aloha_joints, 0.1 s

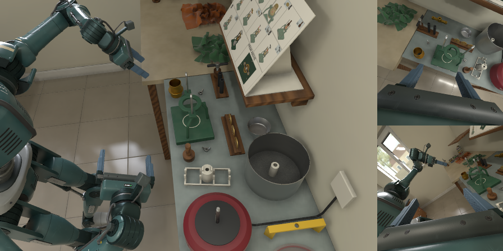R joints 40 37 -13 96 -58 85 -28, 454 -146 336, -8 98 -16, 91 0 -43, 110. L joints 97 57 -79 121 69 -92 -109, 490 245 313, 56 10 -82, 18 -98 0, 80. Torso joints 413. Base. Camera 620 -552 965, 1 62 -79, 99 -9 -6
[1.687, 1.003, -1.371, 2.105, 1.196, -1.610, -1.901, 0.73, 0.693, 0.644, -0.229, 1.672, -1.015, 1.491, -0.482, 1.00, 0.413, 0.000, 0.000, 0.000]

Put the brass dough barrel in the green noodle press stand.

[1.662, 1.024, -1.383, 2.110, 1.158, -1.581, -1.903, 0.73, 0.694, 0.643, -0.230, 1.672, -1.015, 1.490, -0.482, 1.00, 0.413, 0.000, 0.000, 0.000]
